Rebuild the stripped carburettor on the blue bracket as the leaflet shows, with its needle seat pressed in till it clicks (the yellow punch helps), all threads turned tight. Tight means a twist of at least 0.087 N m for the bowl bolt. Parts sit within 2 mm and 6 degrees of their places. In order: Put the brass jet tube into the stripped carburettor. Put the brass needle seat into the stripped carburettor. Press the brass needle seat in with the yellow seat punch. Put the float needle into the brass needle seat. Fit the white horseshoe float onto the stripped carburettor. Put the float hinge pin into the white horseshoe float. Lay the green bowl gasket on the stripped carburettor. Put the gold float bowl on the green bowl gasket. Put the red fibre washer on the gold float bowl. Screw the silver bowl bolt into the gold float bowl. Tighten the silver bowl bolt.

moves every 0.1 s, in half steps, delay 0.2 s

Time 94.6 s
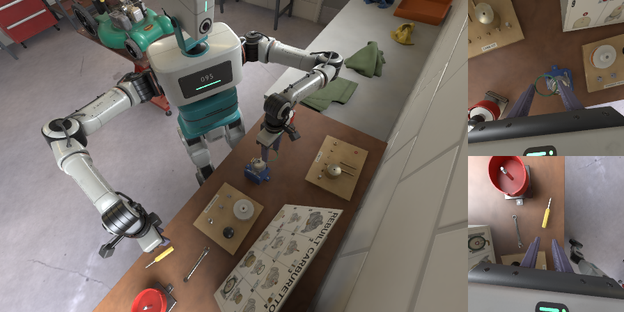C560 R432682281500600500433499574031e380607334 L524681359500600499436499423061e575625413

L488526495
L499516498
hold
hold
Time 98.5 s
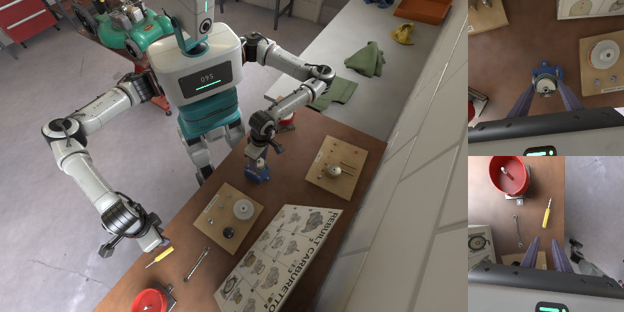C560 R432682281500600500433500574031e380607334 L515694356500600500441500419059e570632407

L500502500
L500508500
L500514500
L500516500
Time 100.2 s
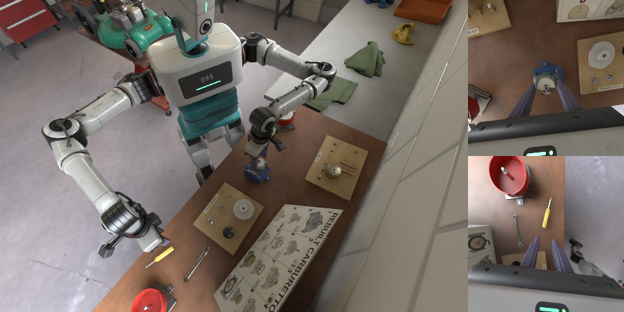C560 R432682281500600500433500574031e380608334 L516688356500600500441500419056e571628407

L606500492
L609510493499500498500e529498548
L607514494
L607516494
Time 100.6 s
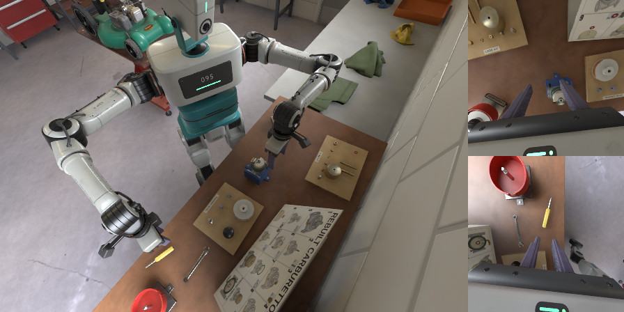C560 R432682281500600500433500574031e380607334 L536684355499600500441500419073e577627416

L608522496
L606524497
L608522496
L607520494
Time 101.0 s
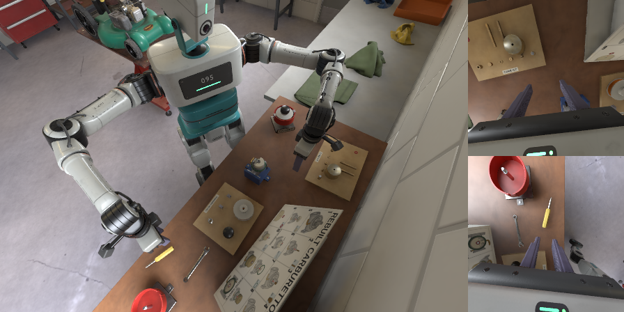C560 R432682281500600500433500574031e380608334 L560688353500600500441500419073e582629425

L605520495e502500503
L592522496e499500498
L571524496e497506495
L540526498e498510497
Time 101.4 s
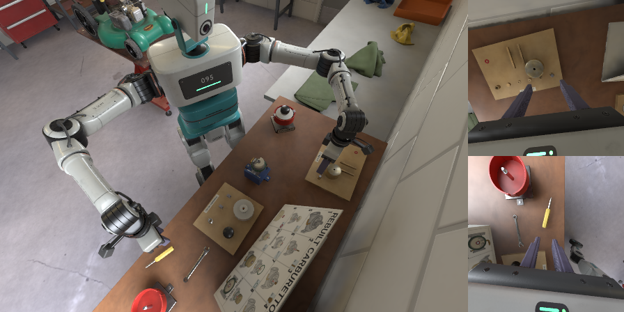C560 R432682281500600500433500574031e380608334 L584693352499600500441500419073e583630427

L515522498e499510498
L503514498e500504496
L499504498
hold
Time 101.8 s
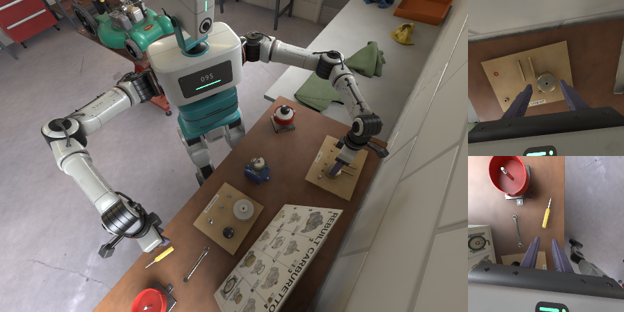C560 R432682281500600500433500574031e380607334 L594698352500600500441500419073e583632426

hold
hold
hold
hold
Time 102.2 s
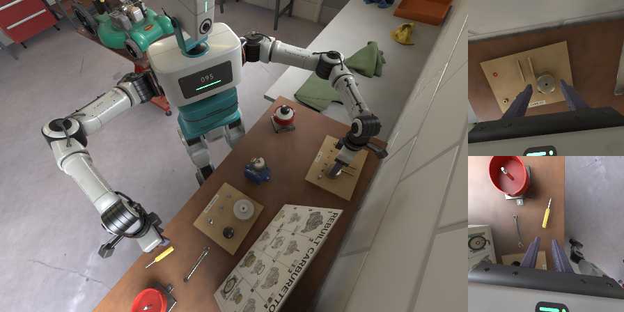C560 R432682281500600500433500574031e380607334 L594699352500600500441500419073e583632426

L500508500
L500518500
L500524500
L499524498
L499520498
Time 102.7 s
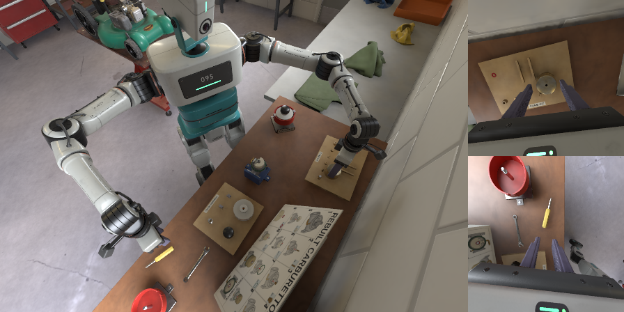C560 R432682281500600500433500574031e380607334 L594701352500600500441500419073e583633426

L498516501
L500510500
hold
L500500500
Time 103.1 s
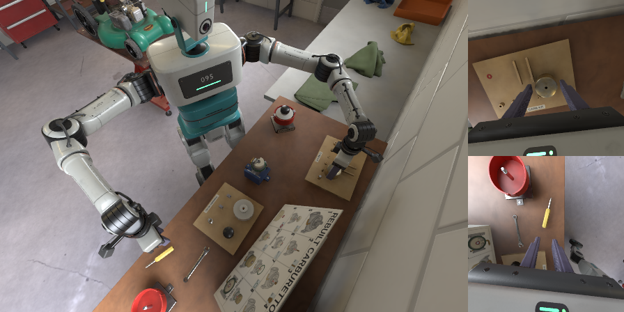C560 R432682281500600500433500574031e380607334 L594705352500600500441500419073e583635426

L500500500500500500481
L500500500
hold
hold
hold
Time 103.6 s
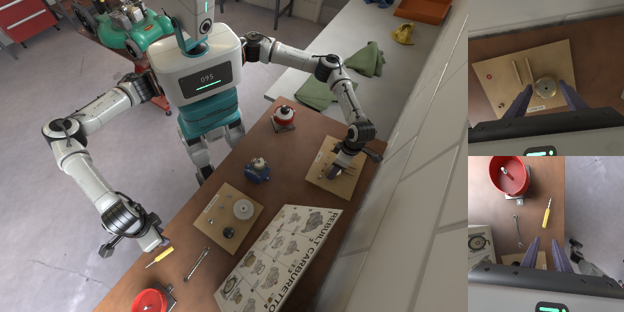C560 R432682281500600500433500574031e380607334 L594705352500600500441500419061e583635426

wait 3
L500484500
L494466501
L469452502
L442448503
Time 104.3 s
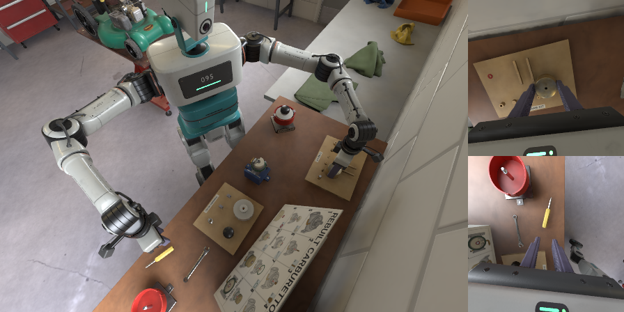C560 R432682281500600500433500574031e380607334 L594703352500600500441500419058e583634426

L421456503
L409468506e501484497
L404472506
L402474505
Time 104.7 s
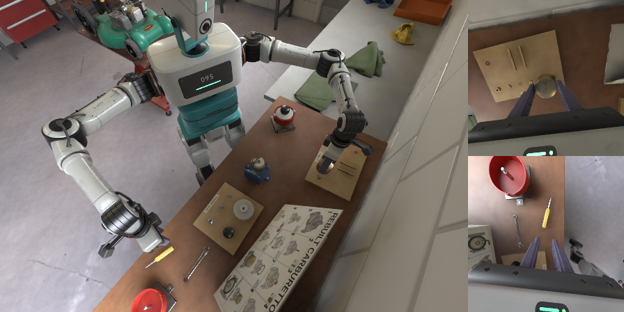C560 R432682281500600500433500574031e380607334 L580693353501600500441500419058e583631428

L402474505
L403474504
L403472504
L403472504e481480467
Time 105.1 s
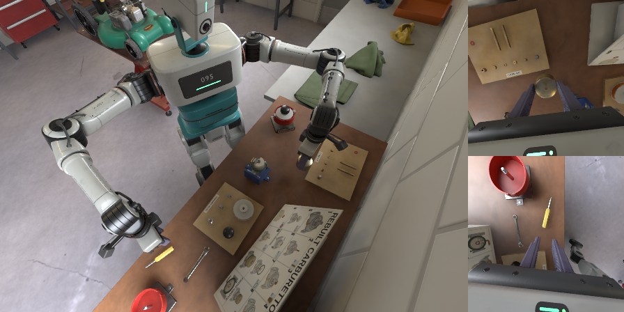C560 R432682281500600500433500574031e380607334 L558687354501600500441500419058e582629425

L404470506
L404470506
L404472506
L408478504
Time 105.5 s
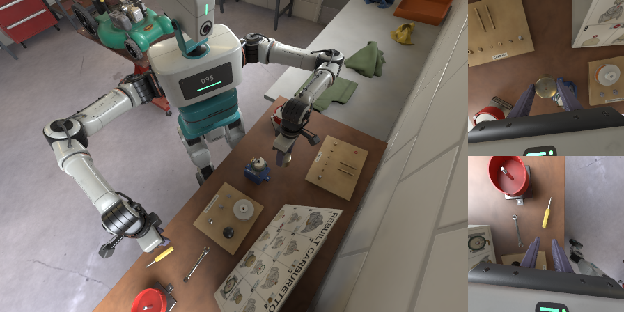C560 R432682281500600500433500574031e380608334 L537681355501600500441500419058e578625418

L421490503
L439506502
L466518501
L489522501
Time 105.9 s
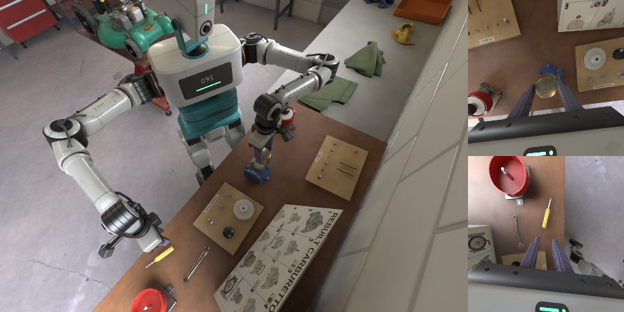C560 R432682281500600500433500574031e380608334 L518677356501600500441500419058e571622408

L500514500
hold
hold
L500500500
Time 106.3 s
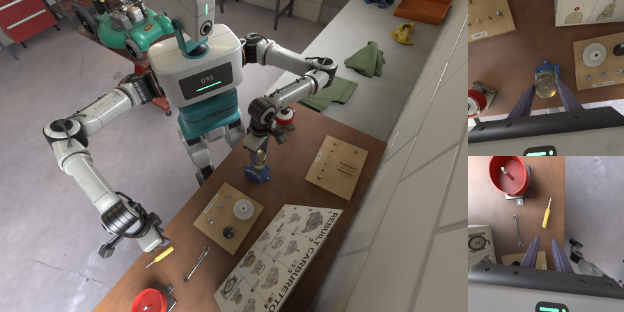C560 R432682281500600500433500574031e380608334 L515681356500600500441500419058e570624406

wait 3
Re499492498 L500510500
L500522500
L500530500
L500530500
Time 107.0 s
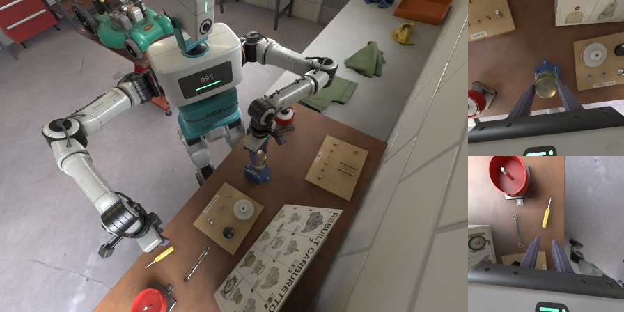C560 R432681281500600500433500574031e380608334 L515682356500600500441500419058e570624406

L500524500
L500520500
L500516500
L502512499
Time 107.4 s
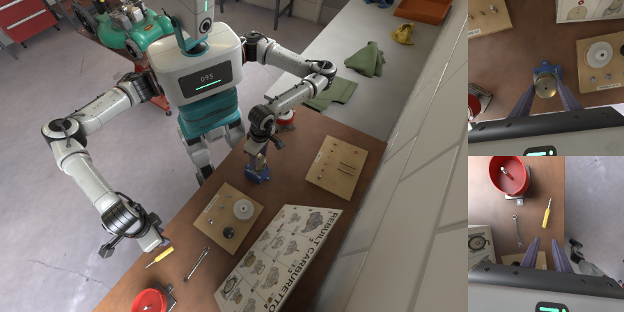C560 R432682281500600500433500574031e379607334 L515688356500600500441500419058e570627407

L502508499
hold
hold
L500502500500500500512
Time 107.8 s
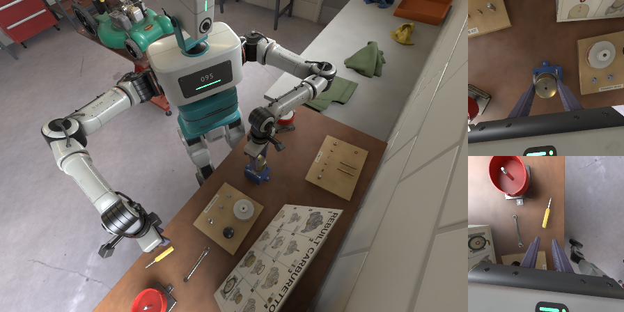C560 R432682281500600500433500574031e379607334 L515691356500600500441500419058e570629407

hold
hold
hold
hold
hold
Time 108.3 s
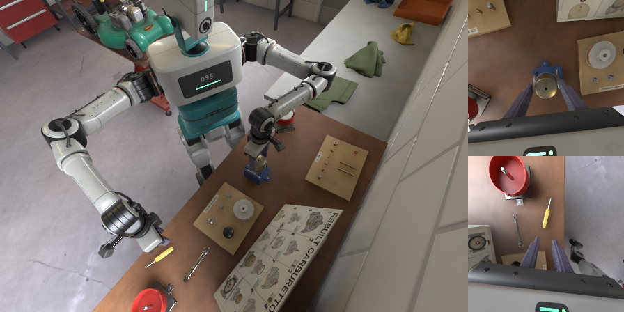C560 R432682281500600500433500574031e379607334 L515691356500600500441500419070e570629407

L500482500
L503464501500500500460
L525458504500500500460
L552462510500500500460
L586476518500500500473
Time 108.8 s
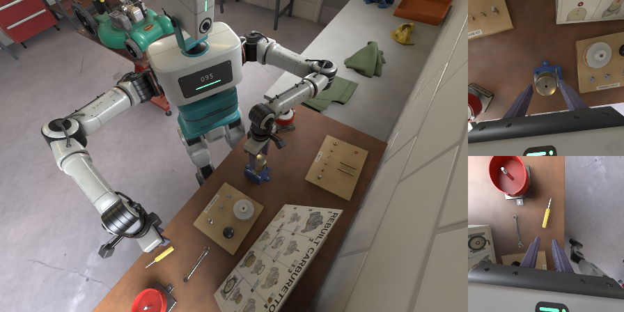C560 R432682281500600500433500574031e379607334 L516686356500600500441500419067e570627407

L614496522
L625508525e547502582
L625514525
L624516524
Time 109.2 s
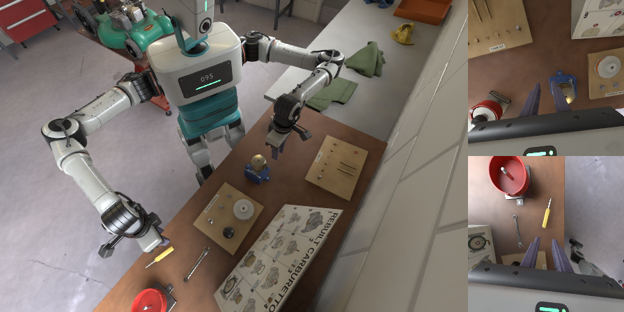C560 R432682281500600500433500574031e379607334 L537682360500600500441500419029e579626419

L626520523
L627522524
L625522525e514504552
L624522524e509500541
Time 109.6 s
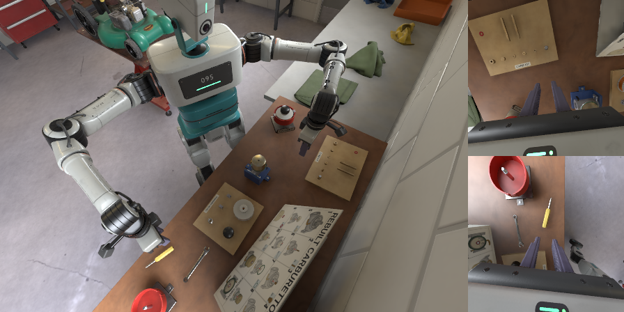C560 R432682281500600500433500574031e379608334 L565686366499600500441499419029e586628435

L624524524
L624526524
L624526524
L623530522
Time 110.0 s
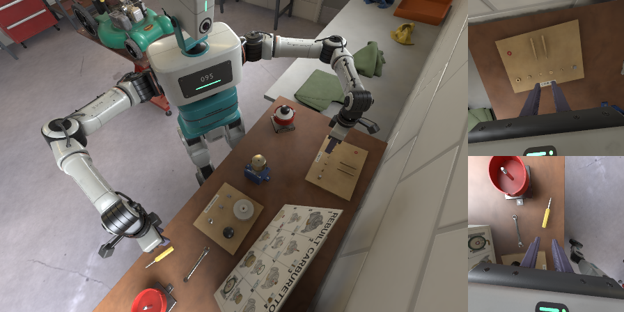C560 R432682281500600500433500574031e379607334 L593691371499600500441499419029e589629445

L615536520
L594546515
L569550511
L537544504e497508483
